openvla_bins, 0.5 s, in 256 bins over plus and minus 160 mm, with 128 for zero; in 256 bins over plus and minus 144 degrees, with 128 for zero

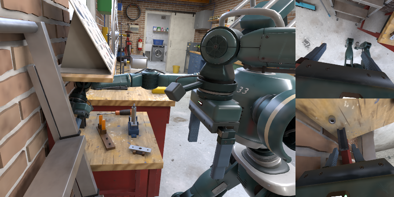R -303 132 700, -16 92 -36, 98 12 -14, 43. L 114 109 383, -6 95 32, -13 -32 94, 110. Base. Camera 444, 6 -95 -32

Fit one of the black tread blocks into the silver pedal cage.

128 133 130 128 128 128 57 128 128 128 128 128 128 255 128 128 128
